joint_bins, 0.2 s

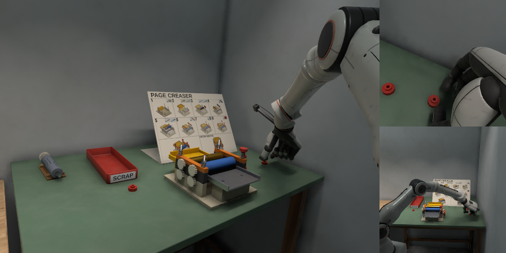R joints 35 50 68 -33 28 60, 749 -494 23, 33 9 -94, 25 -97 0, 21, tips 24 37 155, 24 96 156, 9 62 105, -14 57 93, -30 56 84. Torso joints 429. Base. Camera 56 250 335, 87 -45 -20, -44 -89 8

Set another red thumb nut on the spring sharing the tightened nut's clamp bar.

127 134 123 128 127 130 39 128 128 128 128 128 128 128 128 128 128 128 128 128 128 128 128 128 128 128
